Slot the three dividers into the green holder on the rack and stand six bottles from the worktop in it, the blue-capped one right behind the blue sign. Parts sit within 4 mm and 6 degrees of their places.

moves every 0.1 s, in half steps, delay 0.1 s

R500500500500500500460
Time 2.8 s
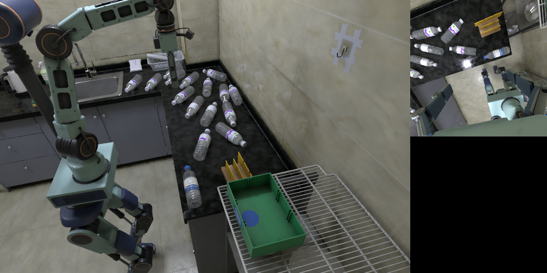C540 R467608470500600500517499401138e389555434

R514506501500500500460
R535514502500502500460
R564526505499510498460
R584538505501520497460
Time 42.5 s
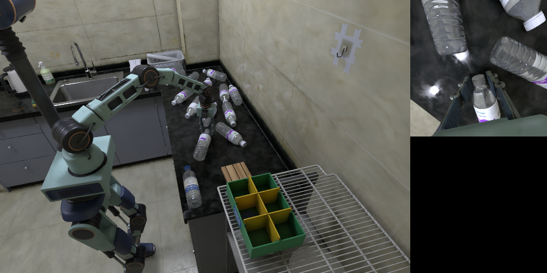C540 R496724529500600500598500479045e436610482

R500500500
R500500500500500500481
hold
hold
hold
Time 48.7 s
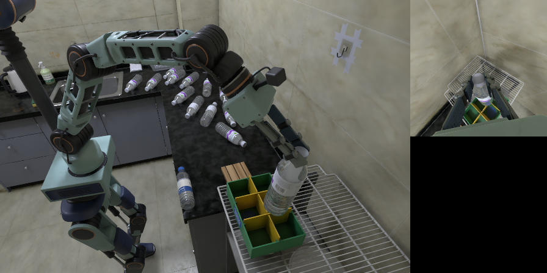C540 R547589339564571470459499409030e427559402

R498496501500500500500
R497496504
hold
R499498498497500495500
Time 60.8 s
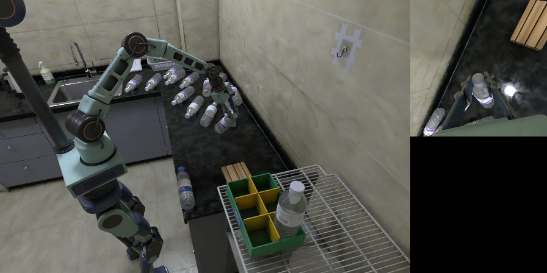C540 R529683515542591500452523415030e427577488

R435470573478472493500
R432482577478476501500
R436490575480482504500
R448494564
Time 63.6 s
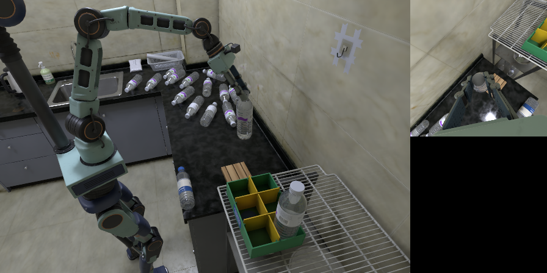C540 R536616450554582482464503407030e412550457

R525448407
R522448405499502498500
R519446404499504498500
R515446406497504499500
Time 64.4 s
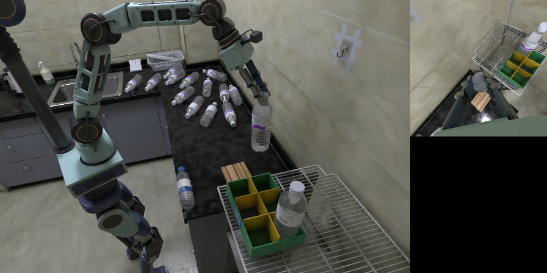C540 R543595408552583479461501408030e423552444

R498460399498504496500
R496464395
R497472393497502499500
R498482394
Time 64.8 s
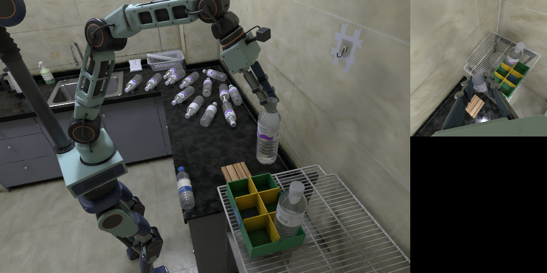C540 R543588385552583477459501409030e429555435

R501494395497502499500
R502500397
R503506412499502498500
R504506435
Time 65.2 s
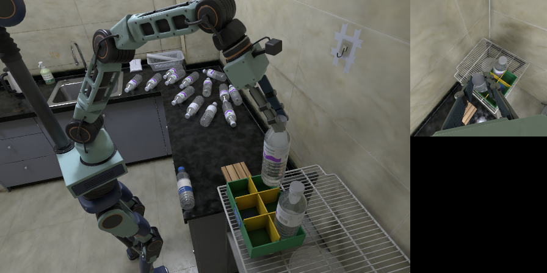C540 R544588363551583476458500409030e437560423

R503504464
hold
hold
hold
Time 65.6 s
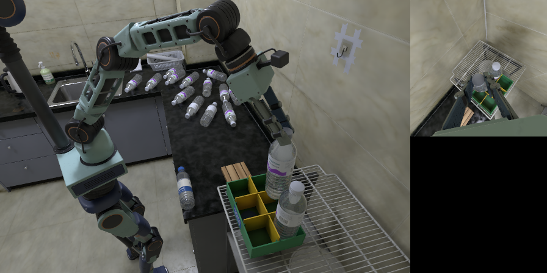C540 R544590359551582476458500409030e438562420

hold
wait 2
R496494500
hold
hold
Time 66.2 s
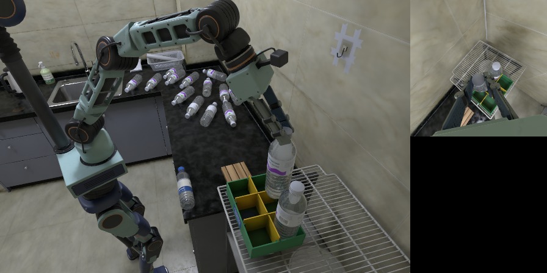C540 R544589359551582476458500409030e438562420

hold
hold
R501506488501500502500
R501518477504500503500
R501528477
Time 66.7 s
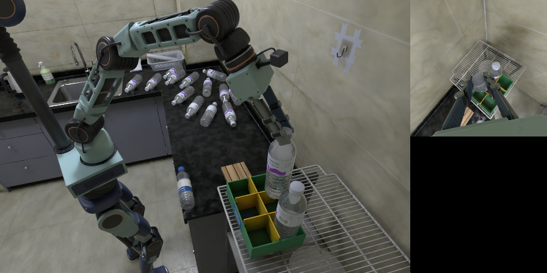C540 R544590357550583476458500409030e440564417

R499530489501500502500
R496532502e501500515
R497540504500500500500
R498550501
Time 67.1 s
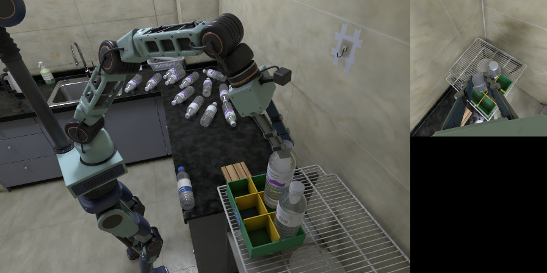C540 R545599355549584477458500409030e440563419

R497552499
R496548500
R496538502
R497524504
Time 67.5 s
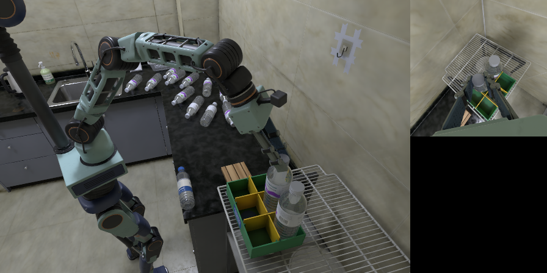C540 R544610355550584478458501409030e439562422

R498512501
hold
R497502499
hold
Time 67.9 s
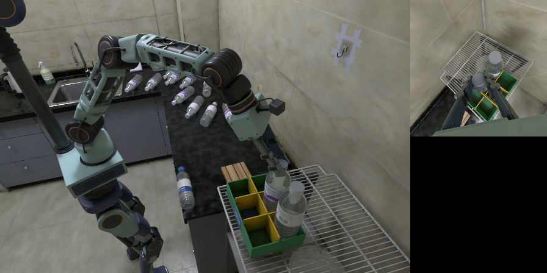C540 R544613355550584478458501409030e439562422

hold
R500496500500500500500
hold
hold
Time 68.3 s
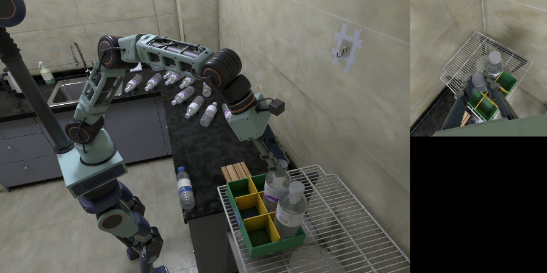C540 R544613355550584478458501409030e439562422

hold
R500500500500500500515
hold
hold
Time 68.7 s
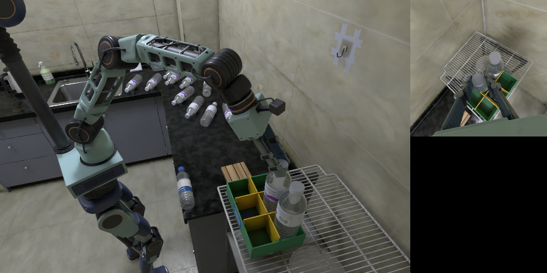C540 R545613355550584477458501409042e439562422

hold
R498500501
R491488505
R482474509
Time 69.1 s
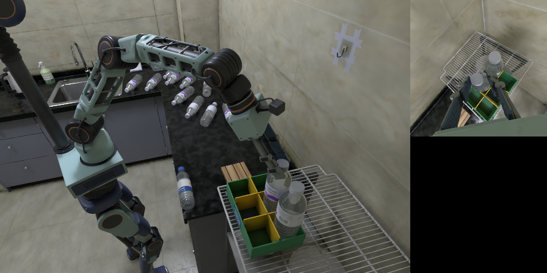C540 R544612355550584478458501409045e438561422

R476464519
R477464533
R481476558501498502500
R483490586500496504500
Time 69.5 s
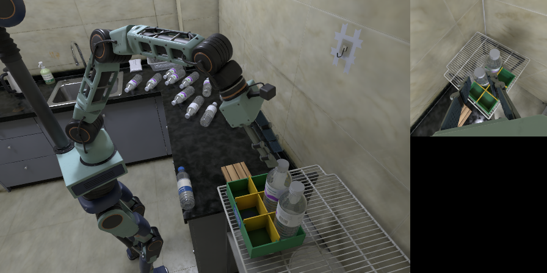C540 R539605362550584478458501409045e432556427

R486502605501494506500
R488510609503490505500
R490518608504486507500
R490522608504484512500
